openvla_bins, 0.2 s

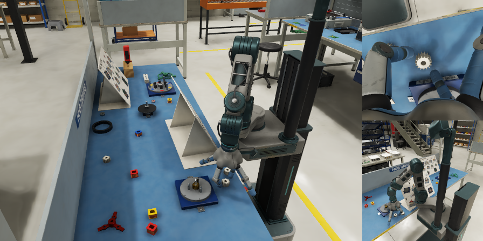R 177 235 1078, 1 85 53, -70 38 -60, 50, tips 0 -35 158, 124 0 138, 0 35 157, -124 0 139. Base. Camera 1656, 0 -85 -53

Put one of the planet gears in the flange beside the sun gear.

128 130 129 128 128 128 80 128 128 128 128 128 128 128 128 128 128 128 128 128 128 128
